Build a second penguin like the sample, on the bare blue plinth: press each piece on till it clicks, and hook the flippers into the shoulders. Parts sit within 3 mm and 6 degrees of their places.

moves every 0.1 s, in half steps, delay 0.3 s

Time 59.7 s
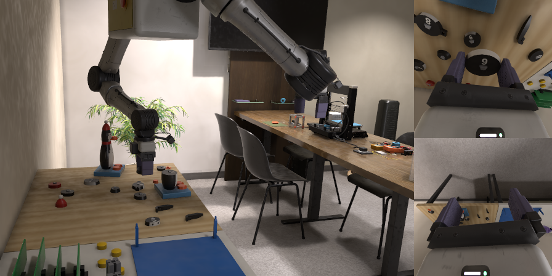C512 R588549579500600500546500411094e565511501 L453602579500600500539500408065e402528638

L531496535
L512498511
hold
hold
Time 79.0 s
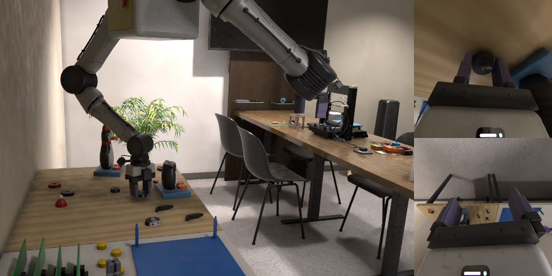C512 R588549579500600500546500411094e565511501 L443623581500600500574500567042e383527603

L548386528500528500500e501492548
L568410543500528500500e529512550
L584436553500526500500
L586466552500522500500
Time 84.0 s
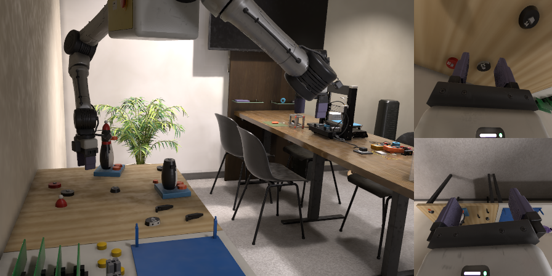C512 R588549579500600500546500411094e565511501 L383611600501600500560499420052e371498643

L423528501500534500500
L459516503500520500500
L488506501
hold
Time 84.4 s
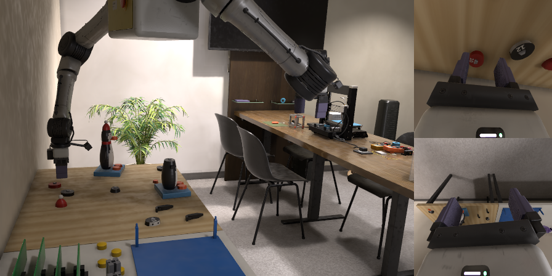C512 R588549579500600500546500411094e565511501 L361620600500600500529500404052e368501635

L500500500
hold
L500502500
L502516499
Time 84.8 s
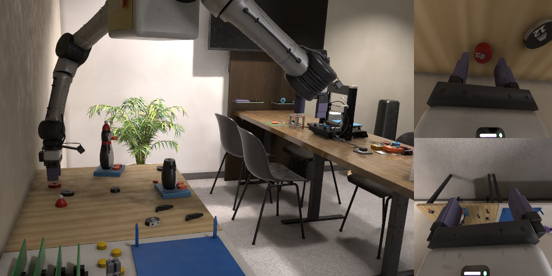C512 R588549579500600500546500411094e565511501 L358621601500600500523500403052e368501634

L502532501
L502536501
L500530500
L498520501
L500512500500500500460
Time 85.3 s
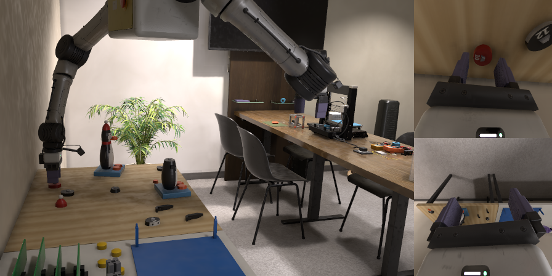C512 R588549579500600500546500411094e565511501 L358625601500600500523500403052e369505631

L501506502500500500460
L500502500500500500460
hold
L500500500500500500460
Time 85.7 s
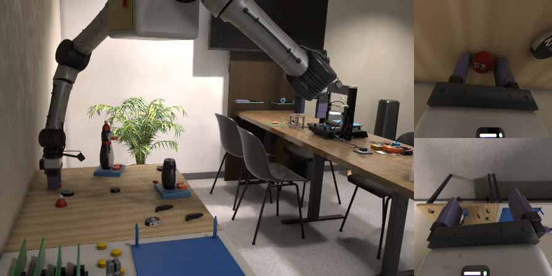C512 R588549579500600500546500411094e565511501 L358629601500600500524500403052e370507629

L500500500500500500490
L500494500500502500490
L504470501500506500490
L515444500500512500500
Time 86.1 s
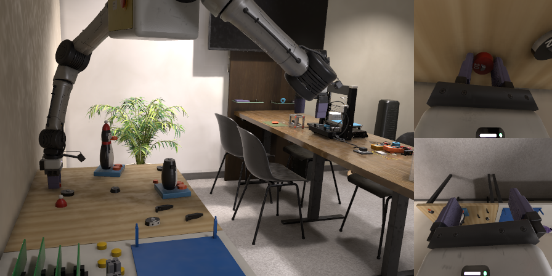C512 R588549579500600500546500411094e565511501 L358629601500600500524500403038e370507629

L550430500502526499500
L586428496500538500500
L611436495500544500500
L617448495500544500500
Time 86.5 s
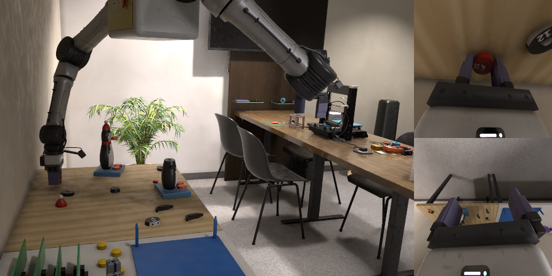C512 R588549579500600500546500411094e565511501 L360622601500600500517500402037e370501637

L621454494500544500500
L624454496500544500500
L624454496499544498500
L621458494498544499500
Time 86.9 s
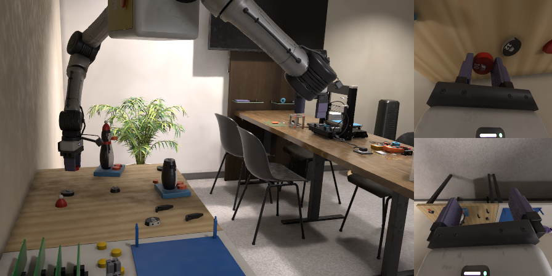C512 R588549579500600500546500411094e565511501 L382609600500600501487500401037e378499651

L623462494498544501500
L626466495500544500500
L627472495500546500500
L623476494500544500500
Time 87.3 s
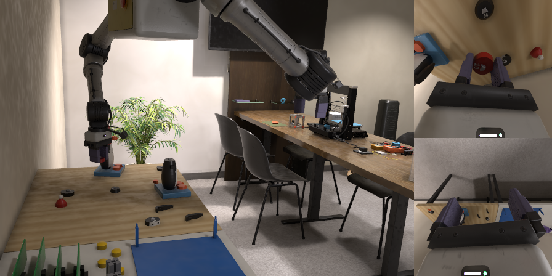C512 R588549579500600500546500411094e565511501 L407600598500600500457500410037e387501658

L609480496500538500500
L593484496499532498500
L584488497499528498500e580528517
L584488495500528500500e615524531
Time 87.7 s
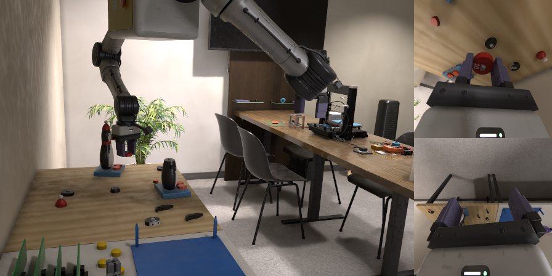C512 R588549579500600500546500411094e565511501 L433594597500600500431500428037e399510659

L587486498500530500500e638514539
L582486497500530500500e643504536
L579486498500528500500e643496528
L577488499500524500500e635486520
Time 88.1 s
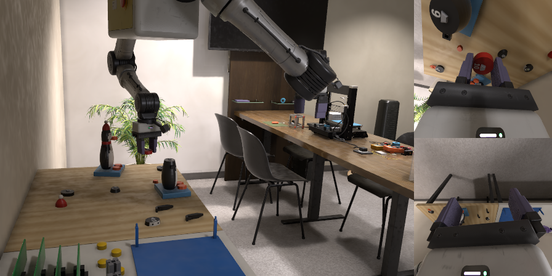C512 R588549579500600500546500411094e565511501 L451591596500600500417500444037e420514665

L550492500500516500500e588486510
L521496500
hold
L500500500500500500500
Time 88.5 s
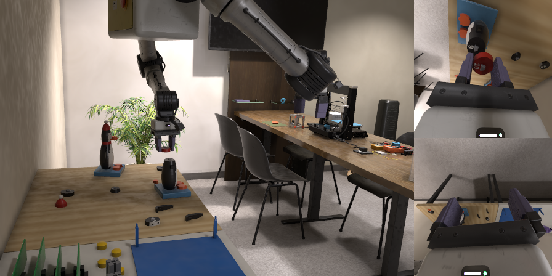C512 R588549579500600500546500411094e565511501 L467588596500600500408500461037e445512669

L500502500
L500514500e514502498
L499528498501498502500e527504494
L504532499e529504494
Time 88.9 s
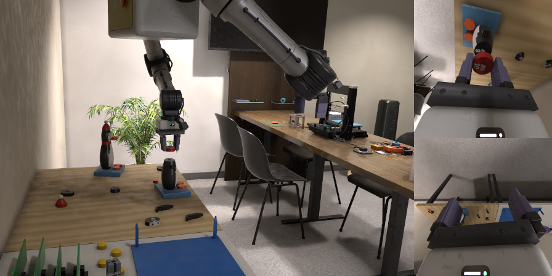C512 R588549579500600500546500411094e565511501 L468588596500600500407500462037e446512669

L501530498e523504493
L498522501e520502496
L498518501e518500497
L500516500
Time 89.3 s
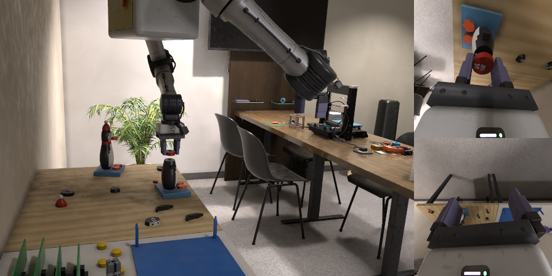C512 R588549579500600500546500411094e565511501 L468593596499600500408499461037e451513667

L500518500
L500518500
L500524500
L499524502
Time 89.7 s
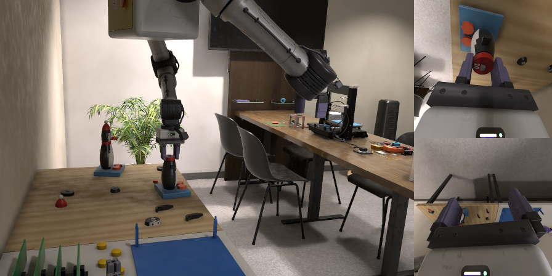C512 R588549579500600500546500411094e565511501 L468597596499600500408499461037e454514667

hold
L498526501
hold
L498524501
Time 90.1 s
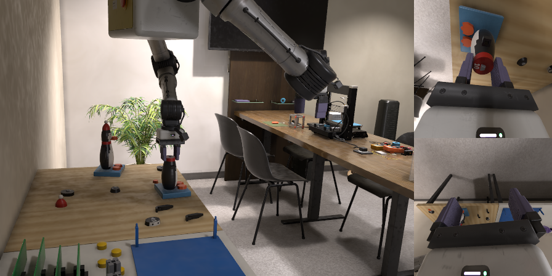C512 R588549579500600500546500411094e565511501 L468597596499600500408499461037e454514667

L501514502500500500500
L501504502500500500510
L501500502500500500509
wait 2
L500498500
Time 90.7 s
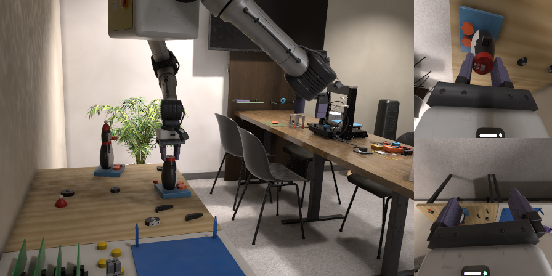C512 R588549579500600500546500411094e565511501 L468597596499600500408499461037e454513667

L499476504500494500500
L497454518500484500500
L487466558500464500500
L477496600500444500516
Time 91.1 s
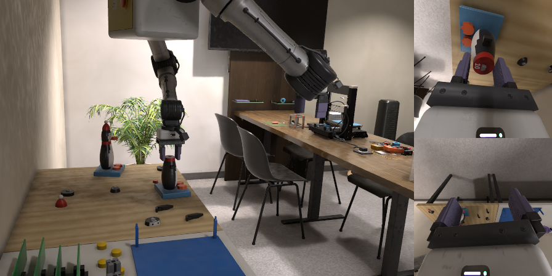C512 R588549579500600500546500411094e565511501 L468597596499600500408499461046e453513668

L469522625500432500500
L468536628502428499500
L471548623502428499500
L472554620500428500500
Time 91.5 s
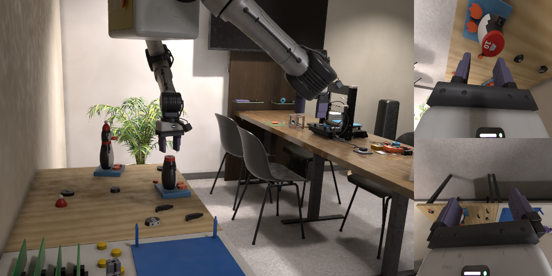C512 R588549579500600500546500411094e565511501 L465592610499600500424499436046e439502677

L474560620500428500500
L473564616502430499500
L474570612502430499500
L473570610500430500500
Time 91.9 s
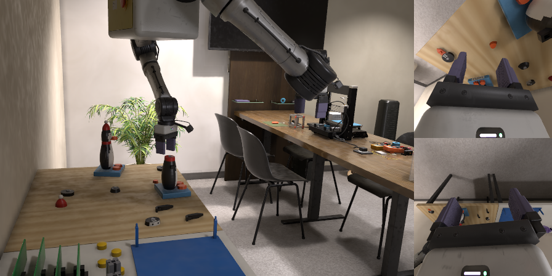C512 R588549579500600500546500411094e565511501 L459602636499600500466499406062e426495680

L479562595500440500500
L484548575502452499500
L491528542502472499500
L496510516
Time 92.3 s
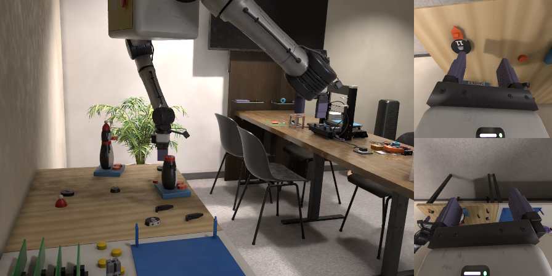C512 R588549579500600500546500411094e565511501 L453616659500600499516500401062e425497678

hold
hold
L498516499
L498532499
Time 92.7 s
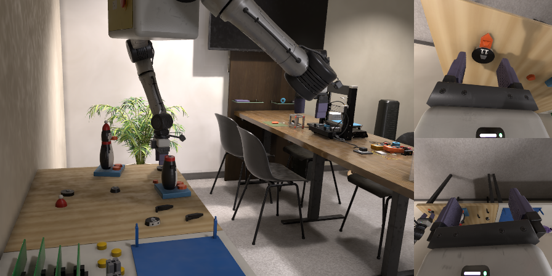C512 R588549579500600500546500411094e565511501 L452621667500600500532500405062e425499678

L499536496
L501530498
L500520500
L500512500500500500460
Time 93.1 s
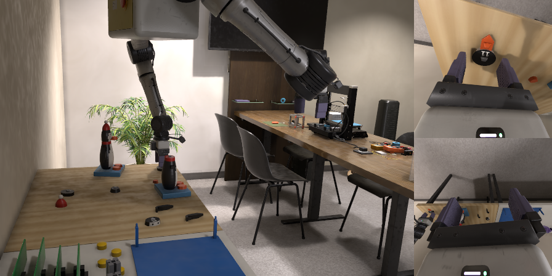C512 R588549579500600500546500411094e565511501 L452625666500600500532500405062e427502676

L500504500500500500460
L500502500500500500460
L501500502500500500460
L500500500500500500460
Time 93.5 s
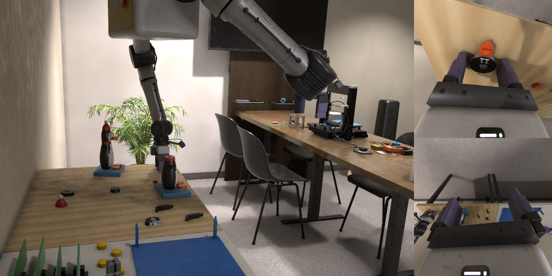C512 R588549579500600500546500411094e565511501 L451629666500600500532500405062e429505674

L500500500500500500490
L499494498500500500490
L503468495500500500490
L506436484
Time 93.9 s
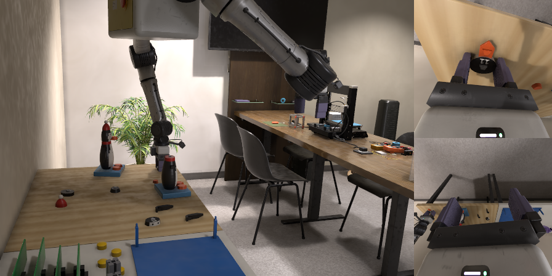C512 R588549579500600500546500411094e565511501 L451629666500600500532500405046e429505674

L511416453500498500500
L516412418
L524416393498496501500
L526422387
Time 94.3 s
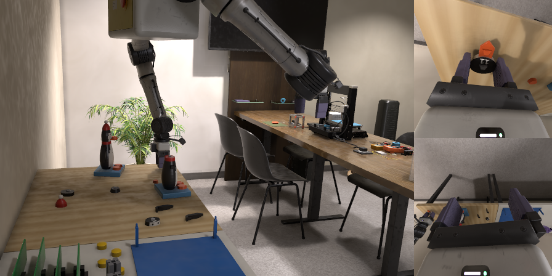C512 R588549579500600500546500411094e565511501 L452620664500600501532501405046e423497678

L527428384500496500500
L525436378
L528442373500496500500
L530448371
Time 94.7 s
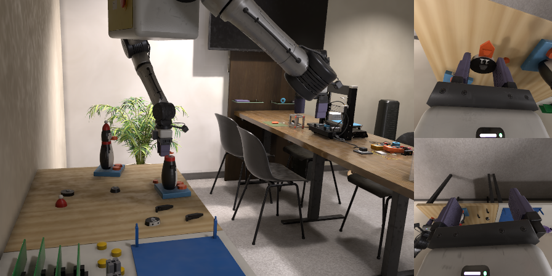C512 R588549579500600500546500411094e565511501 L457603643500600500534500406046e420494679

L531454368498496501500
L530460371
L526468388500498500500
L519476413500498500500
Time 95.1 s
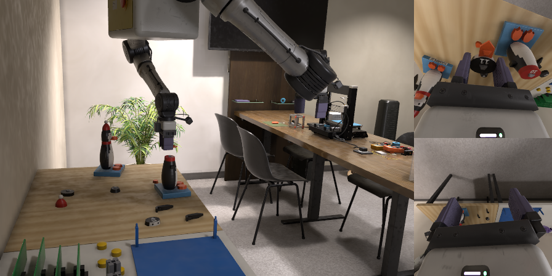C512 R588549579500600500546500411094e565511501 L463591617500600501536501407046e425504674

L510486454
L504494484
hold
hold
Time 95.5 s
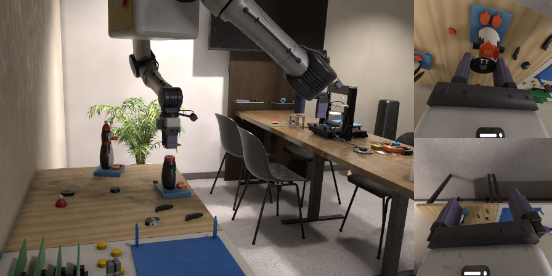C512 R588549579500600500546500411094e565511501 L467585596500600500538500408046e432516666

L498516501
L498530501
L498536499499500502500
L499530498
